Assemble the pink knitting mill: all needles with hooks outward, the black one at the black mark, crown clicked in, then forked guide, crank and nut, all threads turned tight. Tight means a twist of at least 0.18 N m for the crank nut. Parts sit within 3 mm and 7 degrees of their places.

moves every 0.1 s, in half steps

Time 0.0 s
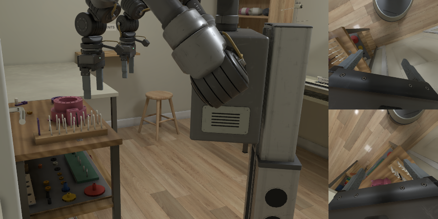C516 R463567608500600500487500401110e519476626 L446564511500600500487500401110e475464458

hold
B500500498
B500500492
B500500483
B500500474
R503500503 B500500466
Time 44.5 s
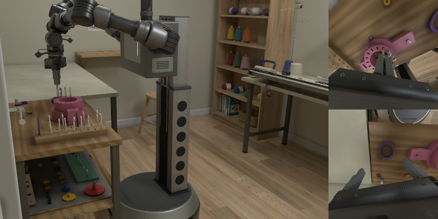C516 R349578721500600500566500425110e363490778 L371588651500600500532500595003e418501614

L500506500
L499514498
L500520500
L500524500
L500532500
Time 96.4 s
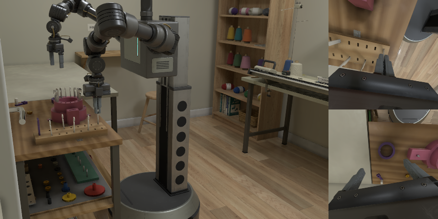C516 R349578720500600500566500425110e363490778 L428609605500600500590500544003e453508560

L497412505500486500500e528428510
L485398519500474500500e520418523
L466406544500458500500e491424545
L442428569501448497500e455442564
L428456583501444497500e433464575
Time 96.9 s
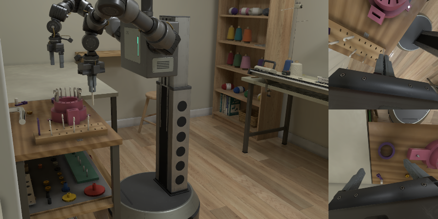C516 R350578720500600500566500425110e363490778 L422588613500600500574500568003e453490569

L420480592500444500500e421484581
R500500500 L420494592501444502500e420498586
L425500588501450502500
L435504579501462502500
L450510562501476502500
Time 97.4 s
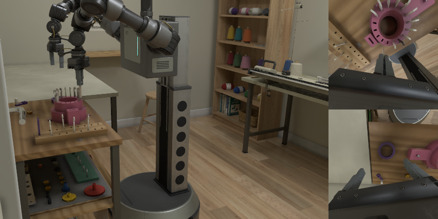C516 R349578721500600500566500425110e363490778 L401586638500600500535500594003e434489590

L468516537500488500500
L486516515
hold
L499502498
hold
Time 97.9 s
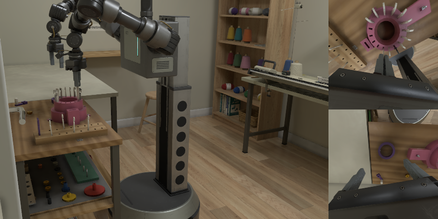C516 R350578720500600500566500425110e363490778 L398588641500600500532500595003e429491595

hold
hold
L500510500
L502520499
L502530499
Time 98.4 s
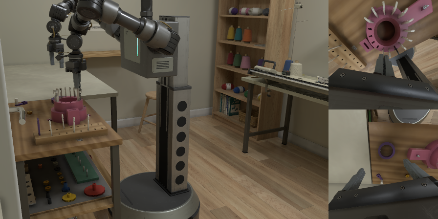C516 R349578720500600500566500425110e363490778 L398591641500600500532500595003e429493595

L500534500
L500534500
L500530500
L500518500
L502506499501500502510
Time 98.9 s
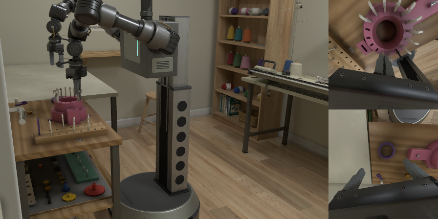C516 R349578720500600500566500425110e363490778 L398598641500600500532500595003e426499595

L500500500501500502507
L500498500
hold
L500496500
L500482500
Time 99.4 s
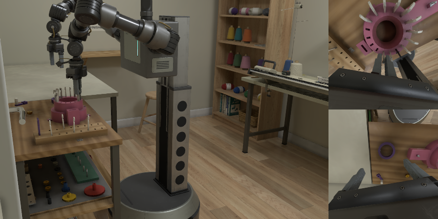C516 R349578720500600500566500425110e363490778 L398597641500600500532500595010e426498595

L501464496500502500500
L507452468500510500500
L511452436500518500510e548460458
L518478404500530500500e556474438
L520504385500540500500
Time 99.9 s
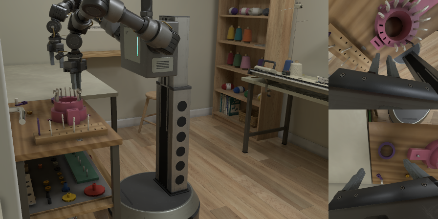C516 R350578721500600500566500425110e363490778 L401589627500600500547500588020e435491587

L521518378499544498500
L521520378500544500500
L521520378500544500500
L521520378500544500500
L521524380498544501500e557530442
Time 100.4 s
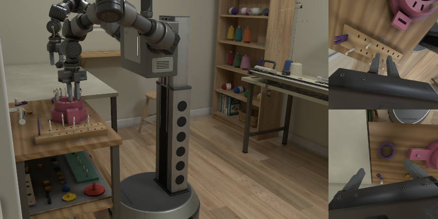C516 R350578721500600500566500425110e363490778 L405594595500600501577500563020e451495567

L520530389498542501500e552546444
L515542414498534501500e536556453
L508554445500524500500
L505560475
L502556493
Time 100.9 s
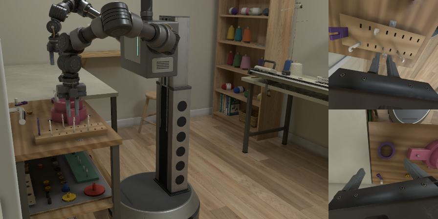C516 R349578720500600500566500425110e363490778 L408607578500600501589500545020e459507557

L500546500498500501500
L499532503
L501516502
hold
L500500500
hold
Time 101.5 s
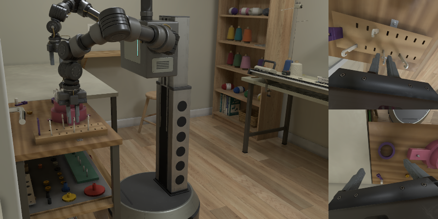C516 R349578720500600500566500425110e363490778 L408612578500600500589500545020e457512557

hold
hold
L500500500500500500480
hold
hold
hold
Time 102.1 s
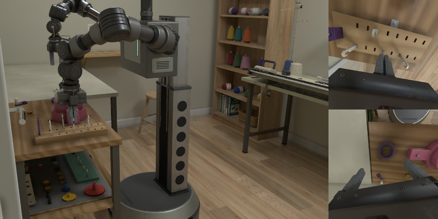C516 R349578720500600500566500425110e363490778 L408612578500600500589500545003e457512557

L500488500
L500472500
L501442502500504500500
L499408504500512500500
L490392520500522500500
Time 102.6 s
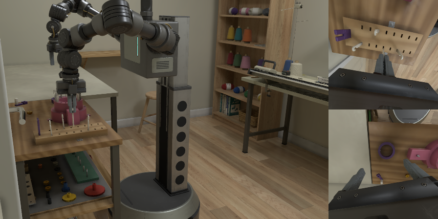C516 R349578720500600500566500425110e363490778 L408598579499600500592501540003e460505557

L477398547499534498500
L461426575499542498500e459440555
L446462596499544498500
L440488609500544500500
L439498611500544500500
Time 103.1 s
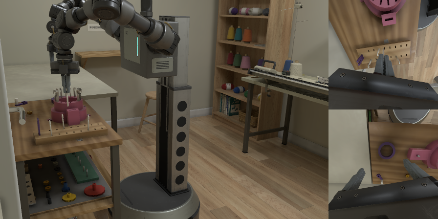C516 R349578721500600500566500425110e363490778 L396585601500600499600500503003e448493571

L440500611502544499500
L442500610502544499500
L443502606501540502500
L448506596501530502500
L462510573501518502500
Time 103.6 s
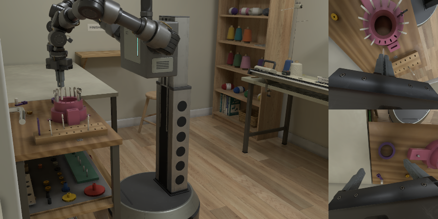C516 R349578721500600500566500425110e363490778 L382586628500600500595500470003e430493593

L476516543
L489514518501502502500
L497508505
hold
hold
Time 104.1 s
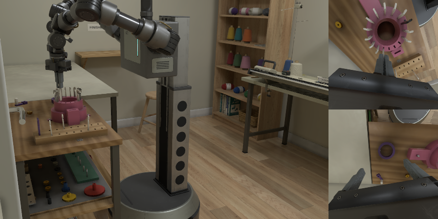C516 R349578720500600500566500425110e363490778 L380588632500600500595500468003e426495598

hold
L502510499
L502520499
L502530499
L500534500
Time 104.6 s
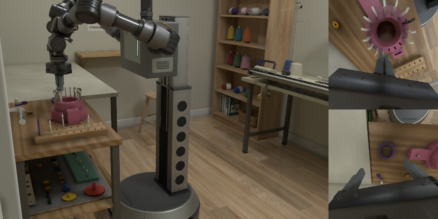C516 R349578720500600500566500425110e363490778 L380593632500600500595500468003e425497597

L500534500
L500530500e492514502
L500518500
L500506500500500500510
L502500499500500500507
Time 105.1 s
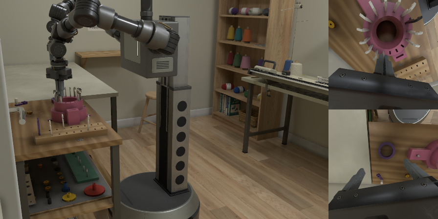C516 R349578720500600500566500425110e363490778 L380598632500600500595500468003e424501598

hold
hold
L500496500
L500482500
L501464496
